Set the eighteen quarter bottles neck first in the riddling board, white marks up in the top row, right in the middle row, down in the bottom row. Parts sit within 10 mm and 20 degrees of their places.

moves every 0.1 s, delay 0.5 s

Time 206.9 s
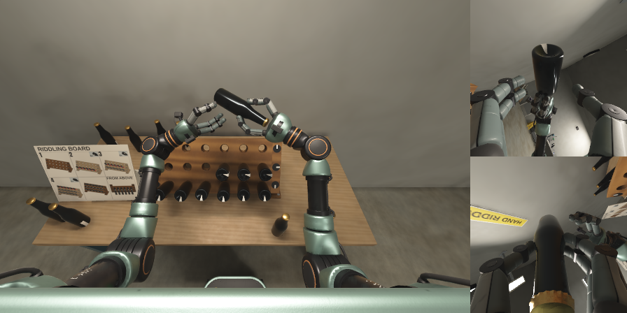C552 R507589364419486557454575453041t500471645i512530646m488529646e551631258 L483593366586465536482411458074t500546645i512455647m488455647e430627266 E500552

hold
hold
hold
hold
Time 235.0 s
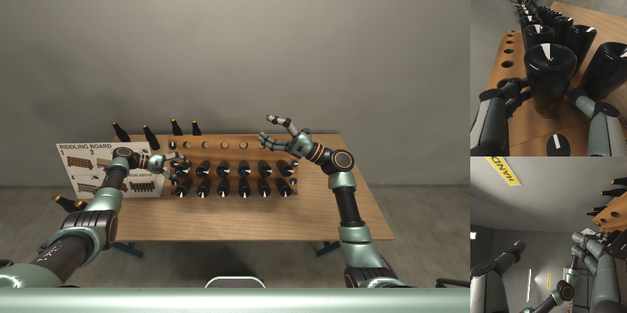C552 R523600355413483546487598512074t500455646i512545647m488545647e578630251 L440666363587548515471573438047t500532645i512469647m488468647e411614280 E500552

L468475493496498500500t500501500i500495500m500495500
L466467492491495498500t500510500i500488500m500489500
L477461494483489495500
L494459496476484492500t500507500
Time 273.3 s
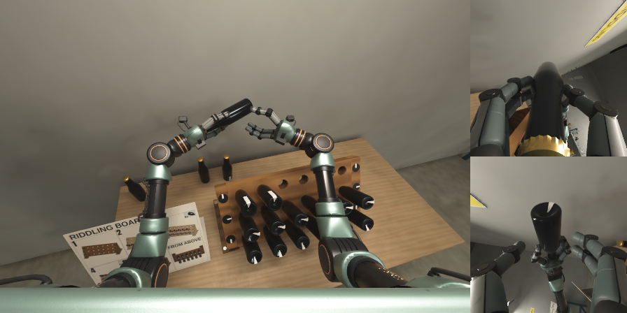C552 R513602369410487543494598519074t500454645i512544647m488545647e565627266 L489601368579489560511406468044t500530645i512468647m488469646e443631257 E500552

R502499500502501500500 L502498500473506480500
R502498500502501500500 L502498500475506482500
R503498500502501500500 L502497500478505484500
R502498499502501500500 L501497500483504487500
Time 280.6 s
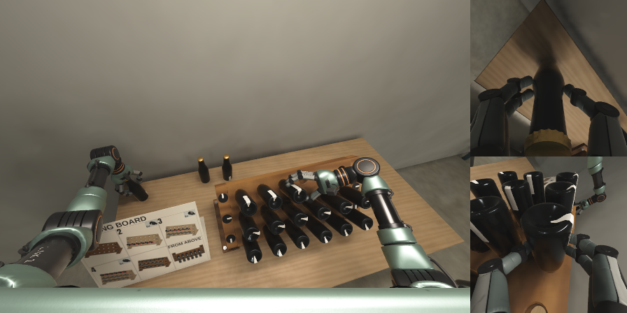C552 R550648326412548496457426551047t500468645i512531646m488532646e598622249 L377689352500600500551500586045t500532646i512469647m488470647e403611280 E500552

R529482503498502499500t500497500i500503500m500504500 L516464504503509497500t500468487
R531478505497504499500t500489500i500511500m500511500 L530458506507518494500
R523476511494509499500t500490500 L540459508510525493500
R510476518489514500500 L543463510512529493500
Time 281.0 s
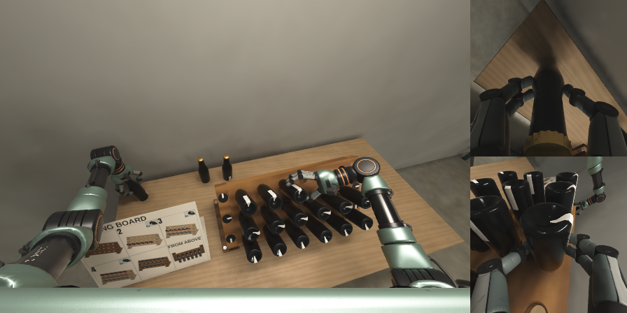C552 R551648326412548496457426551051t500465645i512533647m488533647e600621250 L377689352500600500551500586042t500530645i512470646m488471646e403612279 E500552

R498478522486517502500 L543467512514531494500
R491480521485517504500 L539471512515531496500
R486482518482517507500 L539470512517531497500
R484483515480517509500 L538470511518530498500
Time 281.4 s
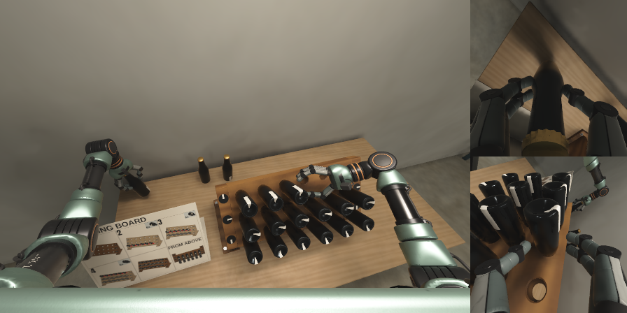C552 R563641329413549498458428556064t500459645i512539647m488540647e609614250 L386676353506600506565492575042t500529645i512470646m488471646e401615272 E500552

R482485512479516510500 L538470510518529500500
R480486511479515511500 L537470509519528501500
R478486511477515512500 L537469509521528501500
R478487511477514513500 L536470507521527502500
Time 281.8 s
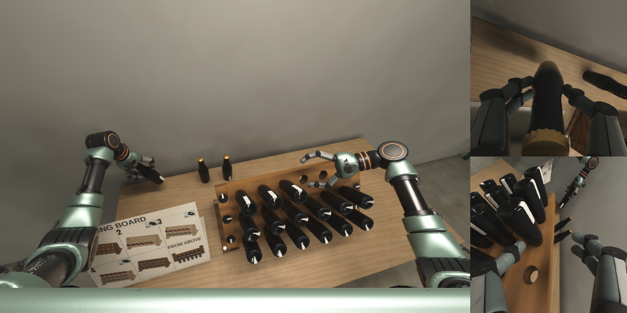C552 R562632338412546509477441577073t500454645i512544647m488545647e608613254 L404663359518596520590475536042t500529645i512470646m488471646e403618268 E500552

R477487510476513514500 L538469506523526502500
R476486510474513515500 L540469504524525502500
R475485509473512516500 L542470502525525502500
R475486509473511516500 L543470500525524501500
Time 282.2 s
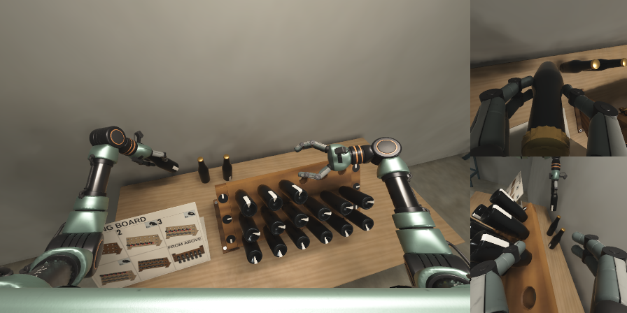C552 R553626344408537516504468595073t500454645i512544647m488545647e603616256 L420651364530589536595473488042t500529645i512470646m488471646e405620266 E500552

R476486510472510517500 L543470499526522501500
R476485509472509517500 L542471497526520501500
R476485509472508518500 L542470496526518500500
R476484509472508518500 L542469494526516499500
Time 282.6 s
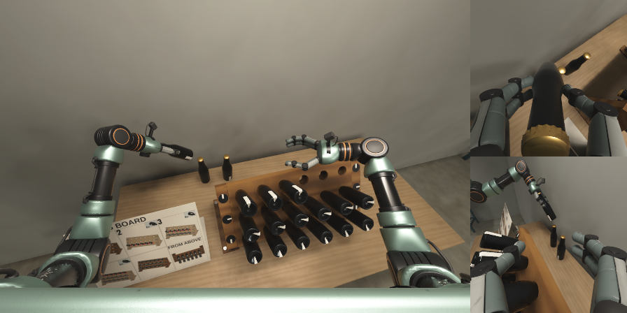C552 R543620350406525523525507597073t500454645i512544647m488545647e596621258 L437638367543576549583488446042t500529645i512470646m488471646e410623264 E500552

R476485508472507518500 L540470493526514498500
R476485507471506519500 L539469492527512497500
R477485507472504519500 L536469491526510496500
R478484507473503519500 L535469490524508495500
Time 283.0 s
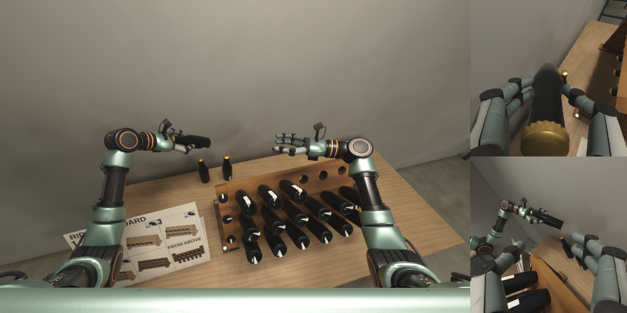C552 R533614354405512529530551580073t500454645i512544647m488545647e586624259 L455626368559556558562515423042t500529645i512470646m488471646e418627261 E500552

R480485507475503518500 L530471491521505495500
R483488505478502516500 L525475491519504494500
R487490503483501512500 L519480492515503495500
R491492502488500509500 L513485494510501496500
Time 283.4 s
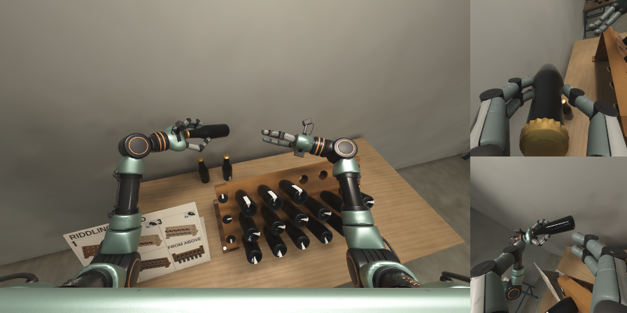C552 R522608359406499535517586548073t500454645i512544647m488545647e576628261 L473613366571532562548543424042t500529645i512470646m488471646e430630257 E500552

R495495501493500505500 L507490496
hold
L499498498501500499500
L499498498
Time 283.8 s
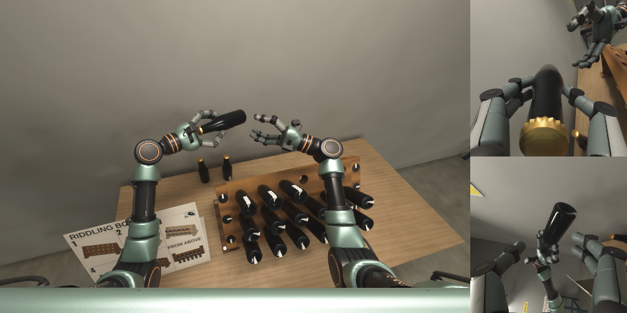C552 R514602362409489541493599513073t500454645i512544647m488545647e567629261 L486601362578506562546562437042t500529645i512470646m488471646e441632254 E500552

hold
hold
hold
B501497500
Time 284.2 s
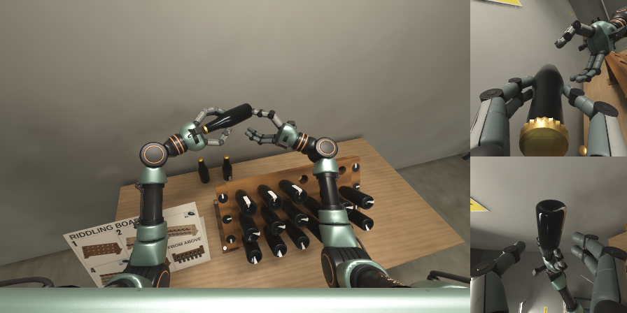C552 R513601363410487541489599506073t500454645i512544647m488545647e566629262 L488599362578502563547564439042t500529645i512470646m488471646e444632253 E500552

B504487499
L501498499 B507473499
R505500500 B511460498
B514449498
B516443497
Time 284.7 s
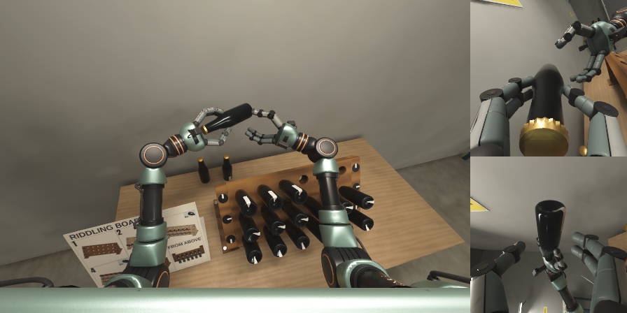C552 R513601363410487541489599506073t500454645i512544647m488545647e566629262 L488599361578501563547564440042t500529645i512470646m488471646e444632253 E500552

B516440497
B516443497
B514448497
B511459498
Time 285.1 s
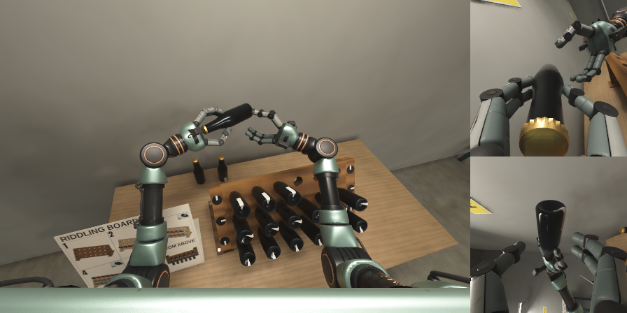C552 R514601363410487541489599507073t500454645i512544647m488545647e571629263 L489599362578501563548564440042t500529645i512470646m488471646e450632254 E500552

B508470499
B505483499
hold
hold
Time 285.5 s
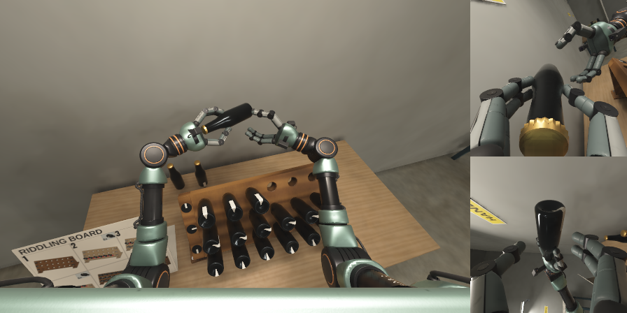C552 R512601363410487541489599506073t500454645i512544647m488545647e567629262 L487599361578501563547564440042t500529645i512470646m488471646e445632253 E500552

hold
hold
hold
hold
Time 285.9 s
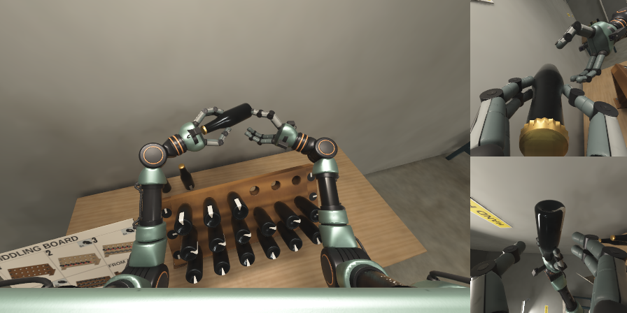C552 R512601363410487541489599506073t500454645i512544647m488545647e563629261 L487599361578502563547564440042t500529645i512470646m488471646e441632252 E500552

hold
hold
hold
hold
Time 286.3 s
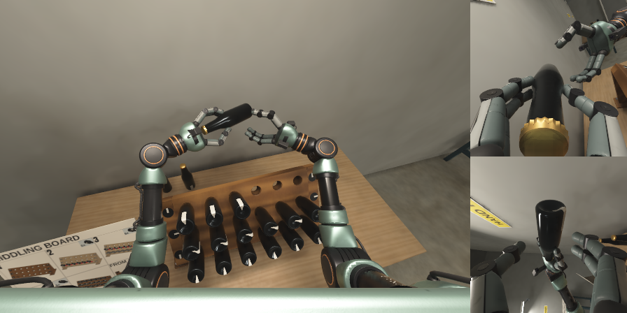C552 R513601363410487541489599507073t500454645i512544647m488545647e567629262 L488599362578501563548564440042t500529645i512470646m488471646e445632253 E500552

R489497503 L499499497504501501500
R479496508 L499499496508502503500
R472495511 L498500496510502503500
R472495511t500505500i500496500m500496500 L497500497510501503500
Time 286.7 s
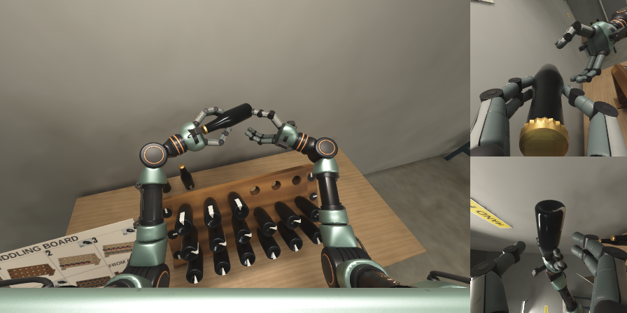C552 R513601363410487541489599506073t500454645i512544647m488545647e566629261 L488599362578501563547564440042t500529645i512470646m488471646e444632253 E500552

R479496508t500513500i500488500m500488500 L498499498507501502500
R487497504m500488500
R493498501t500512500i500488500m500488500 L501497498
R497498500t500512500i500488500m500488500
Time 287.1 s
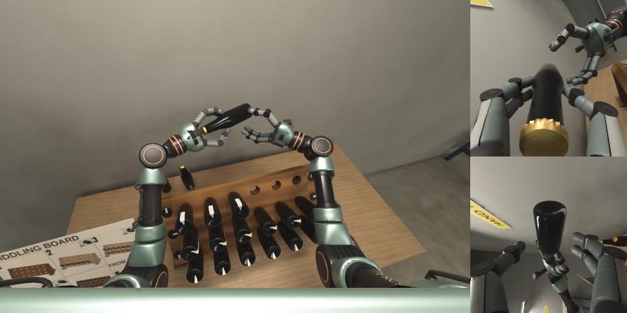C552 R505600366410487541489599507073t500454645i512544647m488545647e558628265 L487599361579499561544571445042t500529645i512470646m488471646e442632252 E500552

Rt500505499i500496499m500496499
R499498499t500518495i500487497m500487497
Rt500530489i500478493m500478493
Rt500533487i500474492m500474492 L500499498500500500500t500475492i500521494m500519495
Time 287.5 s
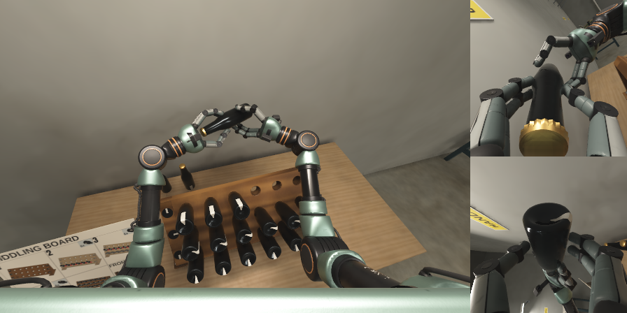C552 R499599369410487541489599506053t500465645i512535647m488535647e553627267 L487599361580497560542575448042t500529645i512470646m488471646e441632252 E500552

Rt500534487i500473492m500473492 L500499497t500491498i500507499m500507499
R501498499 L497498495t500501500i500499500m500499500
R505498503 L490498488t500502500i500498500m500498500
R511499508501501500500 L480498482t500503500i500496500m500497500
R517499511503500499500 L470501476500500502500t500506500i500493500m500493500
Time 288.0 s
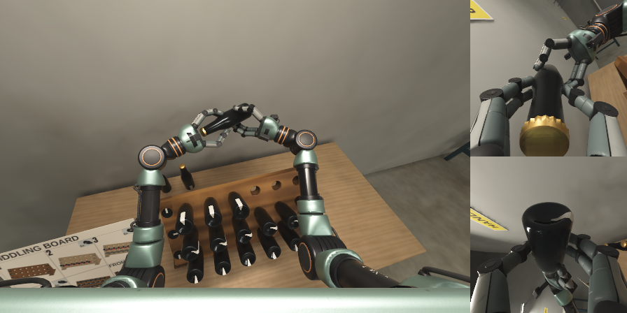C552 R499599369410487541489599506048t500468645i512532647m488533646e552627268 L487599361580497560542575449042t500529645i512470646m488471646e441632252 E500552

R522501508506499497500 L466505475500501506500t500514500i500487500m500486500
R523504493515498491500 L471517487501502514500
R521508476525496485500 L478528502502503523500t500509501i500492500
R518510466529494483500 L484533512501503526500
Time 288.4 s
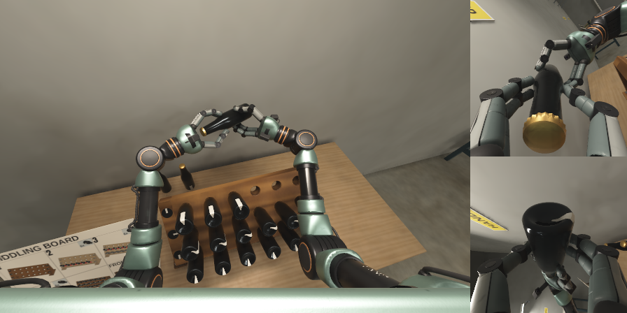C552 R500599371410487541489599506047t500468645i512532647m488533646e554626269 L484599358579497561542575449044t500531645i512469647m488470646e435633248 E500552

R516511462531493484500 L486535516499503526500
R513511461531493485500 L486534517498504524500
R510511460531492485500 L485533517497504523500
R509510459531491485500 L484532516495504522500
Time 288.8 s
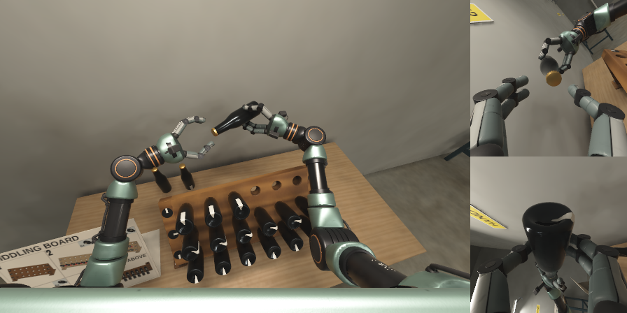C552 R509602371408490538498598522047t500468645i512532647m488533646e564626270 L472604351580508559530580449069t500543645i512457647m488458646e415630244 E500552

R509510458532489486500 L483531514494504522500
R509511459531488487500 L484530513492504521500
R509512459531488487500 L483530513491503520500
R508512460531487488500 L483529511491503520500
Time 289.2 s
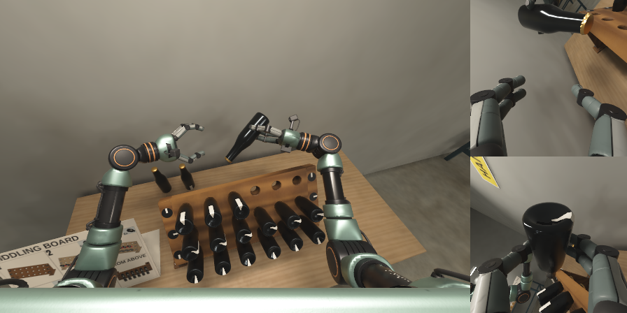C552 R515608353403500525517572567047t500468645i512532647m488533646e572628262 L464622359574541554492584446073t500546646i512456647m488456646e415628254 E500552

R508512459531486489500 L481528509490503520500
R507513459531485490500 L481527508488503520500
R506515460531484491500 L481526506487503520500
R506516463531483492500 L482523504488502519500
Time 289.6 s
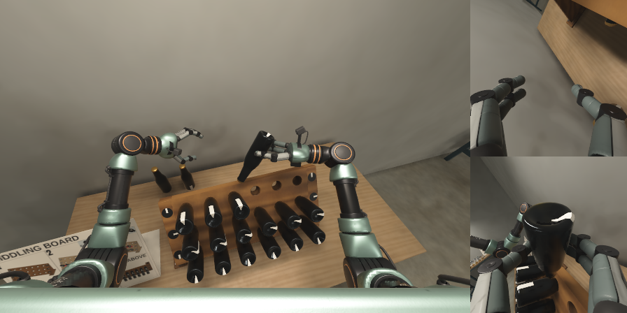C552 R519613338401510513516536592047t500468645i512532647m488533646e581629253 L457634365563564545468573440073t500546646i512455647m488456646e420626266 E500552

R506516465531484492500 L482521502488502519500
R505518469531484492500 L482519500488502519500
R505518475531485492500 L484516499489503518500
R504517483528487493500 L487513498490503515500
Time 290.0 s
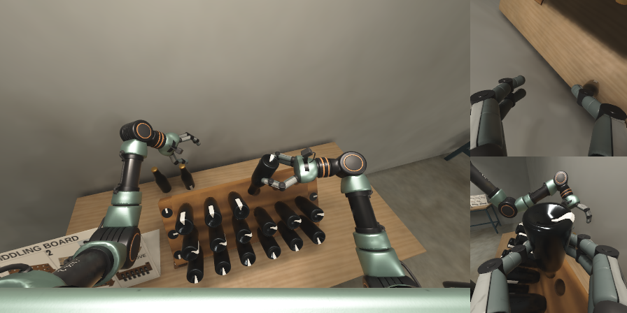C552 R522619321403524501498490599047t500468645i512532647m488533646e588628243 L449647369543585530447551432073t500546646i512455647m488456646e426621277 E500552

R504516487525489494500 L489510498492502513500
R503512492520491495500 L491507497494501510500
R503509494515493496500 L493504497496501508500
R501504497508496498500 L497501498498501504500
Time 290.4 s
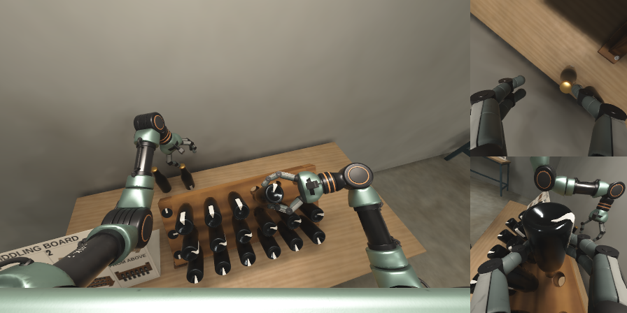C552 R524628307407537492473450582047t500468645i512532647m488533646e592626235 L441657369519597512434522428073t500546646i512455647m488456646e432616285 E500552

R500500498
L499499499
hold
hold
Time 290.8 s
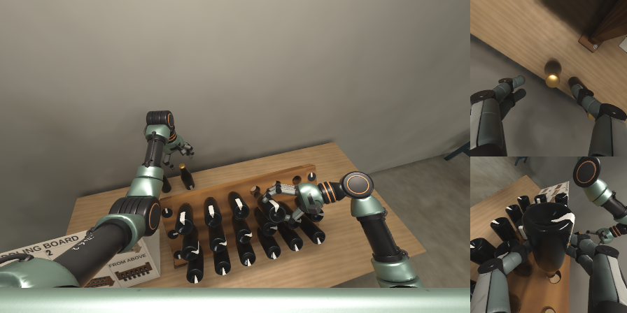C552 R526635303412547493457429556047t500468645i512532647m488533646e592626231 L436661369502600501430502429073t500546646i512455647m488456646e436613289 E500552

hold
R499501503501500500500 L499510497
R498505508502500501500 L499523497
R497509513 L499534497
R495513517 L499539499
R494516520 L499541499
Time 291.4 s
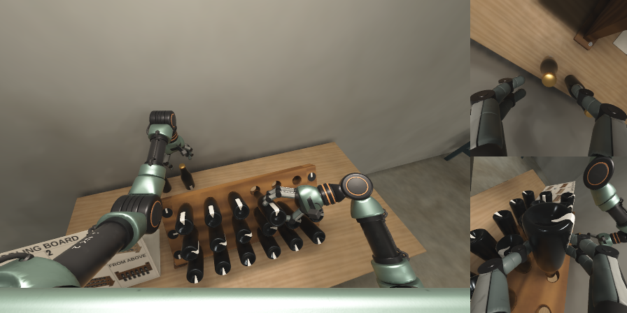C552 R526636303413548493456427552047t500468645i512532647m488533646e592626231 L435662369500600500430500429073t500546646i512455647m488456646e436613289 E500552

R493517521 L499538499501500500500t500496500i500504500m500505500
R494516519 L500529498t500489500i500512500m500512500
R495513516 L500521498t500489500m500512500
R497508510 L500512498t500488500i500512500m500512501
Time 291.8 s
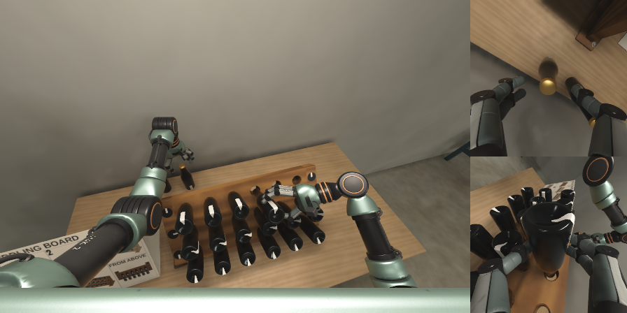C552 R525639307412547493456426551047t500468645i512532647m488533646e586629235 L435673368500600499430500429073t500546646i512455647m488456646e436613289 E500552

R498504506 L500506498t500488500i500512500m500512501
R499502502 Lt500494500i500505500m500504500
R500501501t500525492i500479495m500479495 Lt500492497i500507498m500505498
R501500501t500509498i500493499m500493499 L499501499t500479492i500516495m500514495
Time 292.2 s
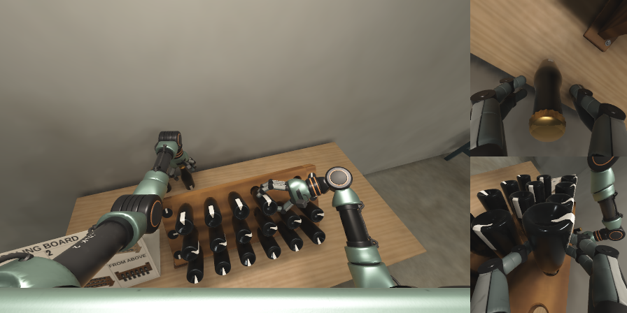C552 R523647317412547493456426551047t500468645i512532647m488533646e577631241 L435689368500600500430500429056t500537646i512464647m488464646e437612290 E500552

R504499502t500499500i500501500m500501500 L499499500t500468487i500526492m500524492
R511495502t500498500i500502500m500502500 L500489499t500469487i500526492
R520489502t500497500i500503500m500503500 L502476500501501499500t500467487i500528492m500526492
R530481505497503500500t500497500i500504500m500504500 L511461506505506494500
